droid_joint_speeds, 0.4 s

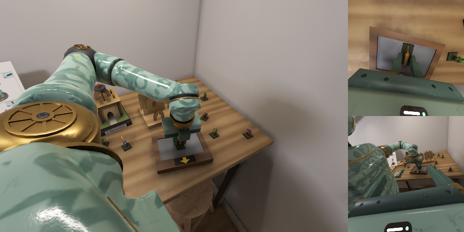R joints 34 44 -6 126 -73 86 -62, 352 -135 1144, -18 98 -7, 98 17 -12, 110. L joints 84 77 -91 138 -145 106 96, 348 334 890, 7 14 -99, 93 -38 1, 22. Torso joints 289. Base. Head 55 43. Camera 134 67 1330, 42 59 -68, 81 -58 0

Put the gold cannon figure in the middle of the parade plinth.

[0.00, 0.00, 0.00, 0.00, 0.00, 0.00, 0.00, 0.00, -0.01, 0.02, 0.00, -0.02, 0.00, -0.03, -0.02, 0.85, 0.000, 0.000, 0.000, 0.000, 0.00, 0.00]
